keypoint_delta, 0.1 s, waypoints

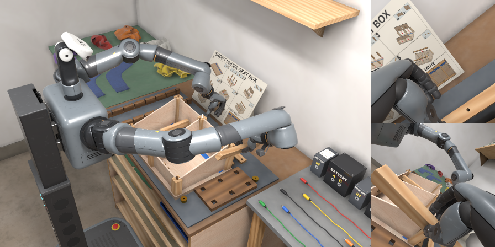R 217 919 1011, -21 95 24, -55 -31 77, 13, tips 17 32 123, 25 61 124, 6 61 124, -14 43 56. L 156 1064 1408, -7 100 -4, -83 -8 -56, 49, tips 17 13 122, 24 -53 123, 6 -53 123, -12 -33 68. Base. Camera 1196, 0 62 78, 100 -1 0

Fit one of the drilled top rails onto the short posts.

R499499501493497509508505489t501529488i499486494m500484492r500499500 L513547477518506512512496506t500500500i500500501m500500500r500500500 B500500500
